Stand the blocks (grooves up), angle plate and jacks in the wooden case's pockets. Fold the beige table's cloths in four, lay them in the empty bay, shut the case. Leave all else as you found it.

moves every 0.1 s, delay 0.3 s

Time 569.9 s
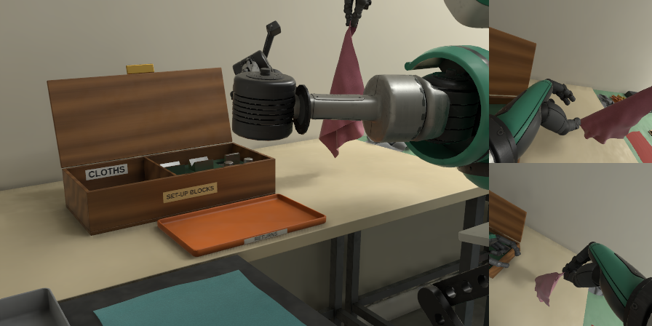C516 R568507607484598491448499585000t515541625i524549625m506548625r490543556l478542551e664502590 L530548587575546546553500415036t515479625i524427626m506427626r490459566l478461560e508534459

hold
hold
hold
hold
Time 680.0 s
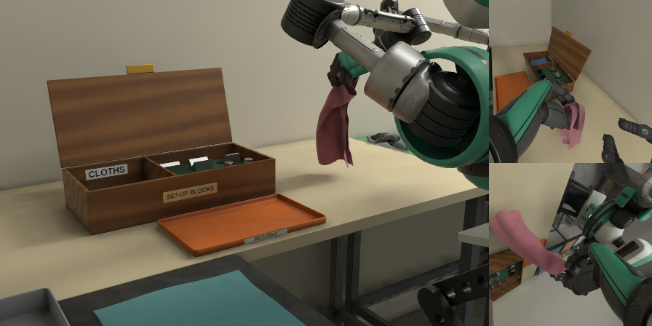C516 R575530607417522449555546430018t515531624i524563625m506563625r490541566l479539560e665523598 L561542591481571568597500526000t516459622i523444625m506443625r490457556l478458551e532501510

hold
hold
hold
hold
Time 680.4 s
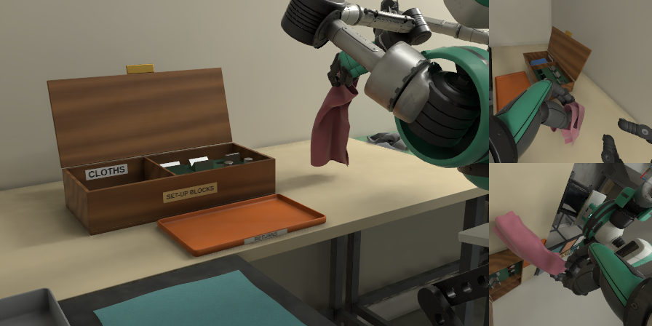C516 R575531607417522449555546430018t515531624i524563625m506563625r490541566l479539560e665523598 L561542591481571568597500526000t516459622i523444625m506443625r490457556l478458551e532501510

hold
hold
hold
hold
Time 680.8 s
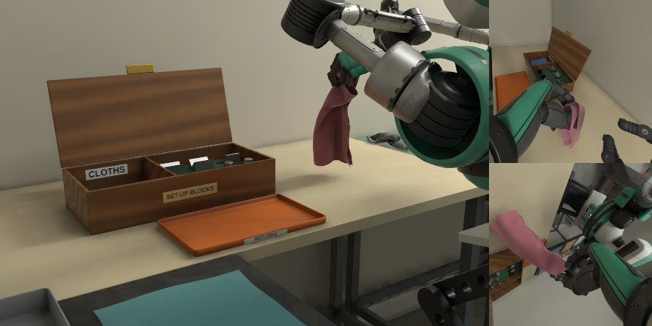C516 R575531607417522449555546430018t515531624i524563625m506563625r490541566l479539560e665523598 L561542591481571568597500526000t516459622i523444625m506443625r490457556l478458551e532501510

hold
hold
hold
hold
